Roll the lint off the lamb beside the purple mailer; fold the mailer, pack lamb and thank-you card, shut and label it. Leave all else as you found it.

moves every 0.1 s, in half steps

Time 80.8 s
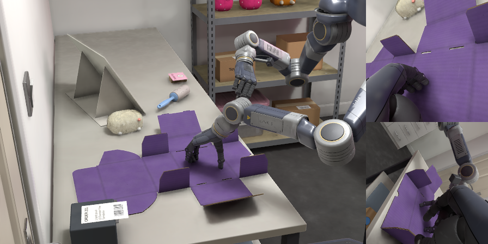C525 R546669646463589473523481405013t515527624i515566626m506543574r490540566l478539559e610668718 L516698598499600500582501442079t515501624i521406625m504407625r488405621l472405607e593648527

R492558476503488505500 L505514497
R478566476
R476564477
R477558480e501510484
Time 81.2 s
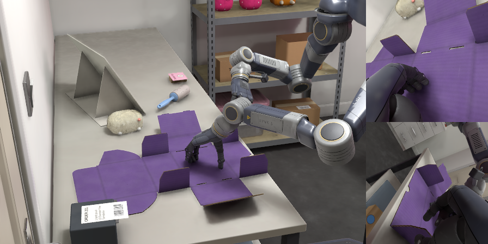C525 R542684640463589472529482406013t515527624i515567626m506543574r490540566l478539559e611673713 L516698598499600500582501442079t515501624i521406625m504407625r488405621l472405607e593648527

R480548484 Lt499500500m500498501
R489526492
hold
hold
R500498500 Lm500497501
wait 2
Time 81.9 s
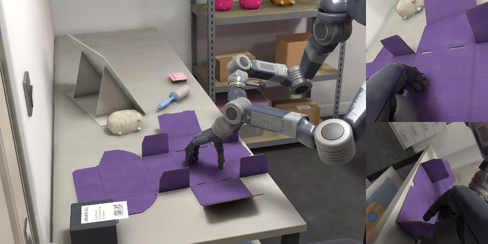C525 R540689639463589472528482406013t515527624i515567626m506543574r490540566l478539559e611673711 L516698598499600500582501442079t515501624i521406625m504407625r488405621l472405607e593648527

R498498500 Lm500497502
hold
hold
Lm500496501
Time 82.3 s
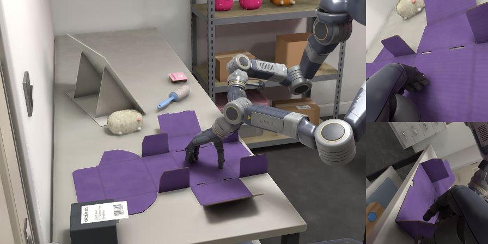C525 R540689639463589472528482406013t515527624i515567626m506543574r490540566l478539559e610673711 L516698598498600501582502442079t515501624i521406625m504407626r488405621l472405607e593648527

hold
Rt500505500i501494500
Lm501495501
Rt500505500
Rt500505500i500494500
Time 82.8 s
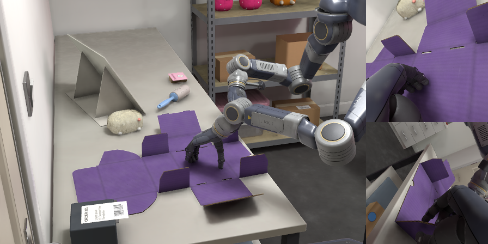C525 R540689639463589472528482406005t515532624i516561626m506543574r490540566l478539559e610673711 L516698598498600501582502443079t515501624i521406625m504407626r488405621l472405607e593648527

Rt500504500i500495500
Rt499504500i500494500 Lm500495500
Rt500505500i501494500
Ri501494500 Lm500494500
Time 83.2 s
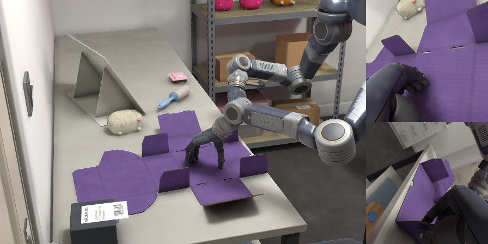C525 R540689639463589472528482406000t515536624i516555626m506543574r490540566l478539559e610673711 L516698598499600501582502443079t515501624i521406625m504406625r488405621l472405607e593648527

Rt500505500 Lt498500500
Rt500502500
Rt501505498i501494498 Lm500494501
Rt501510496i501491497m500500497r500500497l501500498
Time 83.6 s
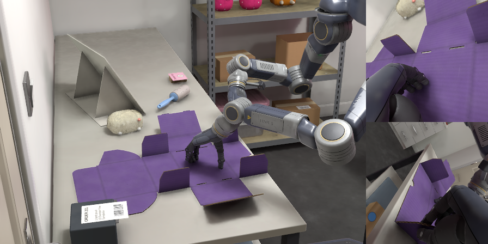C525 R540689639463589472528482406000t515537625i517552626m506543574r490540566l478539559e610673711 L516698598499600500582501443079t515500624i521406625m504406625r488405621l472405607e593648527

Rt501513495i502489496
Rt501514495m500500497l501500497
Rm500500497r500500497l501500497
Rt501512496m500500497
Rm500500497r500500497l500500498
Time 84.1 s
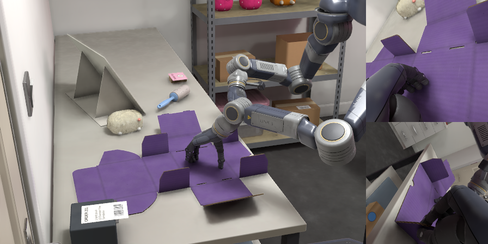C525 R540689639463589472528482406000t515537625i518550625m506543569r490540561l479539555e610673711 L516698598499600500582501443079t515500624i521406625m504406625r488405621l472405607e593648527

Rm500500497r500500497l500500498 Lt498501500
Lm499494500
Rt501513496m500500497r500501497l500501498
hold
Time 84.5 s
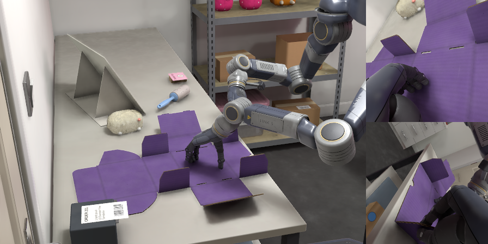C525 R540689639463589472528482406000t515537625i518550625m506543566r491541558l479540553e610673711 L516698598499600500582501443080t515500624i521406625m504405625r488405621l472405607e593648527

Lm500494501
Ri501492497m500501498r499501499l500501499
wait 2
R497494495500500498500t502513495m500501499r500501499l500501499
R493488493503498494500
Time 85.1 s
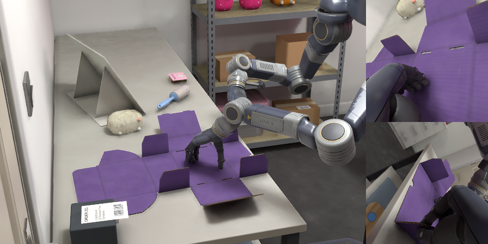C525 R540688638463589472528482406000t516537625i518550625m506545563r490542557l478541551e609673712 L516698598499600500582501443080t515500625i521406625m504405625r488405621l472405607e593648527

R487482492504498491500
R481476493504498489500 Lt499502500
R471472491505496485500
R462468487505496481500
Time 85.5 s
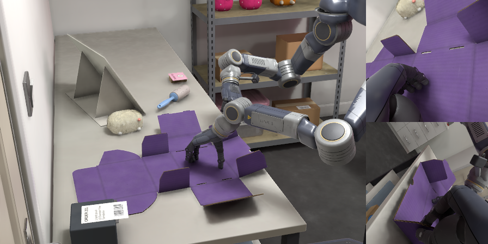C525 R537685637471592475529483406000t517536624i518549625m506545563r490542556l478542551e597666714 L516698598499600500582501443080t515500625i521406625m504405625r488405621l472405607e593648527

R452470485506496479500
R446474482506496479500
R442480482506496477500 Lt499501500m501497500
R442488482506496477500 Lt500494501i500504501m501501500
